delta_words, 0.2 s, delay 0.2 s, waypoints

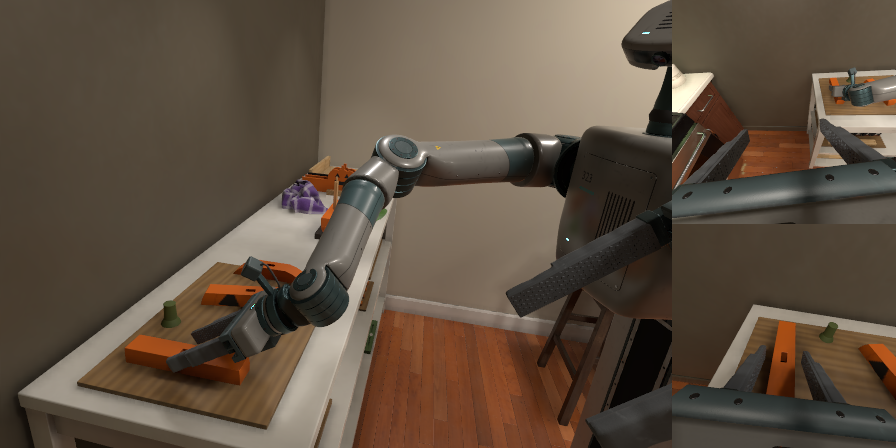R -219 450 586, -82 54 17, 20 0 98, 65. L 168 173 244, -79 62 5, 6 -2 100, 128. Base. Camera 1356, 2 34 94, 100 -6 0

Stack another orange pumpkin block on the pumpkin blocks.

R left 7 down 16 away 1 cw 1 L right 0 tipaway 0 B499500500
